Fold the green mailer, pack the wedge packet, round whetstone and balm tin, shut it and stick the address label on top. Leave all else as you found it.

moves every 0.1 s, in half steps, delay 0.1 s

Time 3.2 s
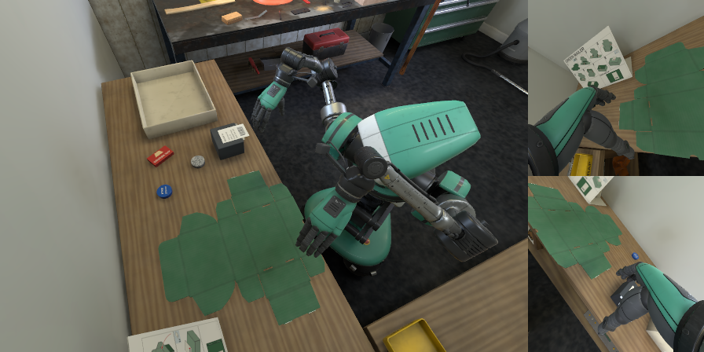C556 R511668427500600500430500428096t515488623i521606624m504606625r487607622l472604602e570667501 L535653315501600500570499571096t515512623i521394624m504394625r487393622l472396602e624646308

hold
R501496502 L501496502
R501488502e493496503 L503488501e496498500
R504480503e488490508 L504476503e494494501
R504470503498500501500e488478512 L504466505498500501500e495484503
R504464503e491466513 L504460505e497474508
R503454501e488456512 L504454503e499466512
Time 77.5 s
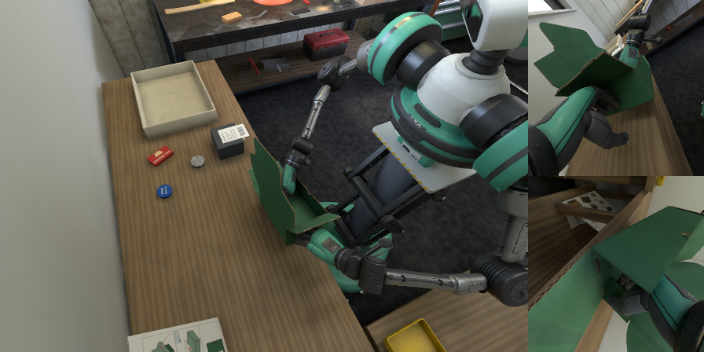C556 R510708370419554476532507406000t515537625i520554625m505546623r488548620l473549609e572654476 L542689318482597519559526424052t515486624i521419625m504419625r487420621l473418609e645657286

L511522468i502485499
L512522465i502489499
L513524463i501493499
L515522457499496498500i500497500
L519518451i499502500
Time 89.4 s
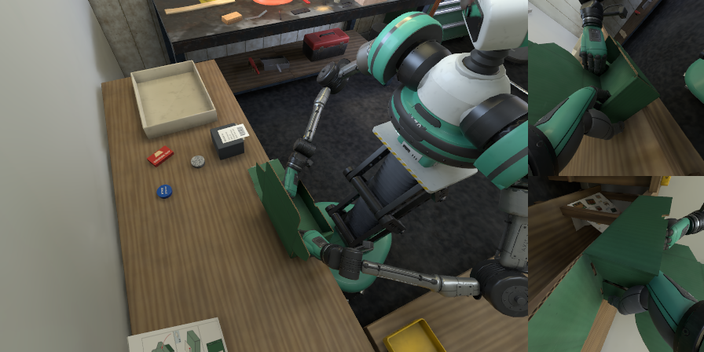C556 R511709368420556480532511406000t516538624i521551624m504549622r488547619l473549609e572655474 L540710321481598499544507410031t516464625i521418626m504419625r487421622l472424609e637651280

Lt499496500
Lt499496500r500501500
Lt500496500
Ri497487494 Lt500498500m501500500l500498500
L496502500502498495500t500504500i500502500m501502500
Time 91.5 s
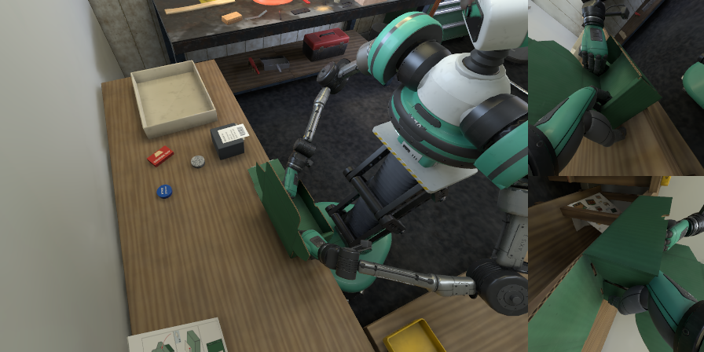C556 R511709368420556480532511406000t515538624i519551624m504549622r488547619l473549609e571655474 L540710322484599500544507411039t515477624i521423626m504423625r487424621l472428609e635652281

Lt500497500l500499500
Rt505530486i500491496 L498502496t500497500
Lt500497500
Lt500497500
Lt500497500i500501500
hold
Lt500497500
hold
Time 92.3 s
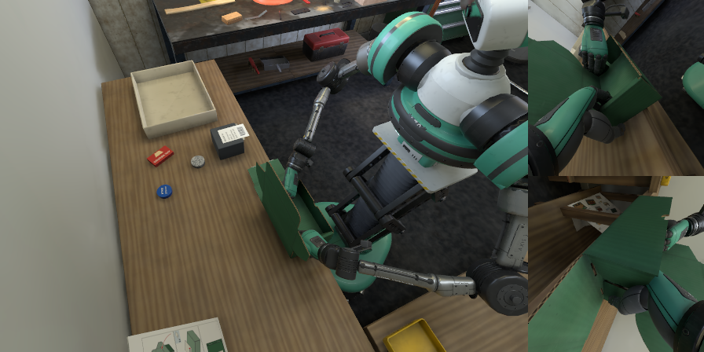C556 R511709368420557480532511406000t515538624i519552624m504549622r488547619l473549609e571655474 L540710322484599500544507411031t515469624i521423626m504423625r487424621l472428609e635652281

hold
Lt500498500
Ri501492497
Lt500498500
Lt500498500
Ri500490496
Lt499498500
Lt499498500
hold
Lt500498500
Lt500497500
Lt500499500
Lt501488496i500508499m500504499r500502500
Lt503475488i500517497m500509498r500504500
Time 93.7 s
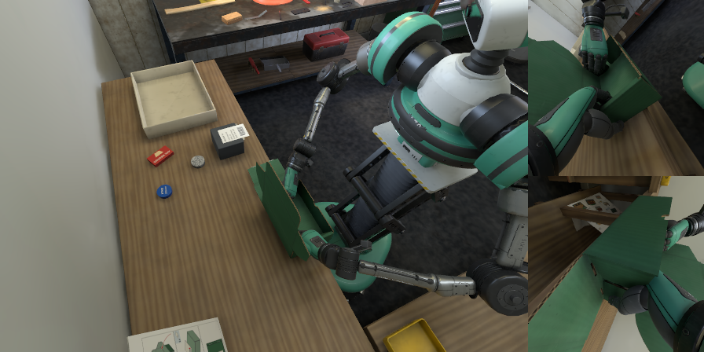C556 R511709368420557480532511406000t515538624i520552624m504549622r488547620l473549609e571655474 L540710322484599500544507411025t515463625i521423626m504423625r487424621l472428609e635652281

Lt505465480i499523494m501512497r501506499
Ll500501500
Li499522494m500512497r501506499l500503500
Lr500505499
Lt505470483i500517496m500508498r500505499
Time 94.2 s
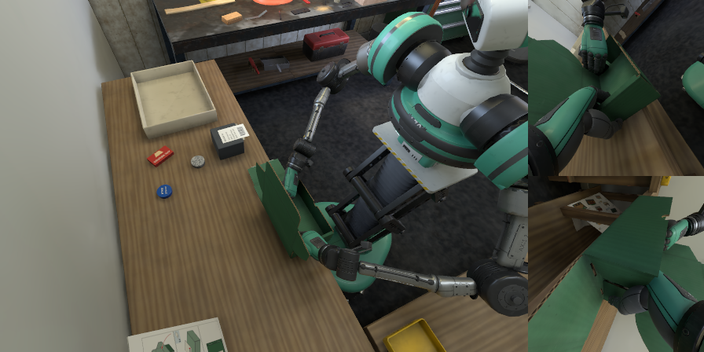C556 R511709368420557480532511406000t515538624i520552624m504549622r488547619l473549609e571655474 L540710321484599500544507411013t515457622i521430624m504429624r488428621l472428609e636652280

Lr500504499
Lt504473485r500503500
Lt504473485i499513496m500505499l500502500
Lr500503500
Li499514496m500506499l501503500
Lr500504499
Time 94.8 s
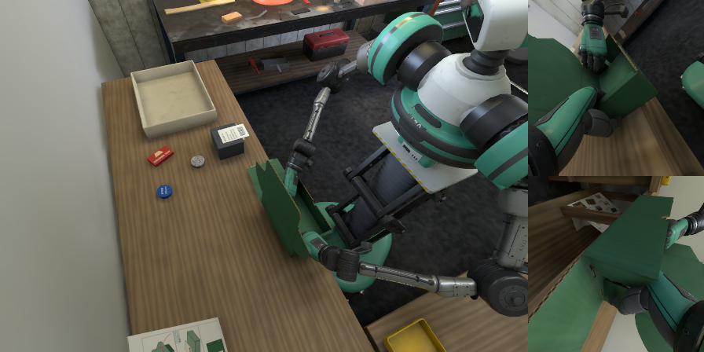C556 R511709368420556480531511406000t515538624i520552625m504549622r488546619l473549609e571655474 L540711321485599500544507411004t515453621i520435624m504433624r488432621l472431610e636652280

hold
hold
Ll500501499
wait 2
L495498504493498512500t503476488i500511497m500504499
L497498504485498525500t503479489i500510497
L499496503482498533500t502481491i500509498m500503499
L499496503482498533500t502482491i500508498
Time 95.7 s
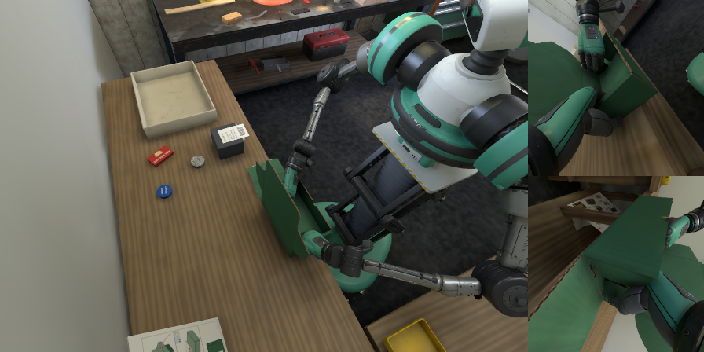C556 R511709368420556480531511406000t515538624i520552625m504549622r488546619l473549609e571655474 L540711321475597493544505410004t515453622i521435624m504433624r488432621l472431609e638651280

L498496501482498533500t502483492r500503499
L497498499481498534500t502484492i500507498m500503499
L496498497481498534500t501485493
L498500496481498534500t501484493i499508498m500504499
Rt504530486i500489495r500499500 L498500496481498534500i499508498
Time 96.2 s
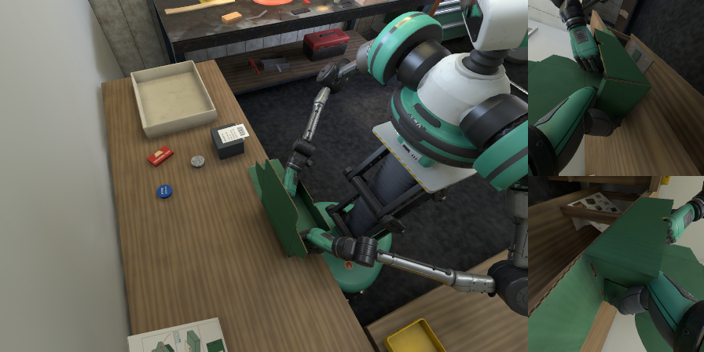C556 R511709368420556480531511406000t515538624i520552625m504548622r488546619l473549609e571655474 L539710320450584479544503410005t516453622i521434624m504432625r487432621l472431609e647652280

L498500496481498535500
L498500496481500535500t499484493i500509498m500505499
L500506496481500535500t497484493
L502530495485500525500
L502556495t496482492m500505498
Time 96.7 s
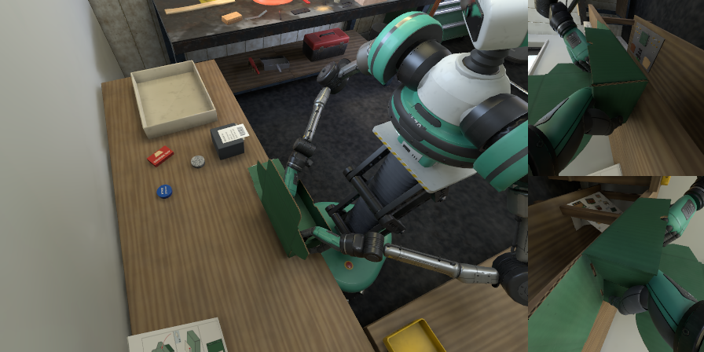C556 R511709368419556480531511406000t514538624i520552624m504549622r488547620l473549609e572655474 L537707320432565467545503411005t518454623i522435625m504433625r488432621l473432609e656656285

L504560494t500478490i499510497m500505498r500501500
Rr501497499
R494504496 L494504496500500500500
R494502496500500500500
R495502498 Lt503478489
